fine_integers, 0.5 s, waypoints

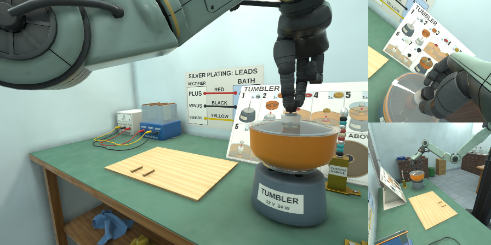R 751 -146 239, 0 -1 -100, 96 27 -1, 35, tips 19 29 149, 31 83 150, 8 83 150, -13 48 79. Camera 334 -336 272, 59 79 -18, 79 -61 -4
75108,-14624,23852,18924,25010,-228,3536,1893,2859,14876,3111,8283,15003,814,8326,15002,-1344,4809,7930

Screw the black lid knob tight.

75146,-14652,23965,9121,30036,-28,3571,1905,2823,14879,3111,8289,15001,815,8318,15005,-1344,4796,7823
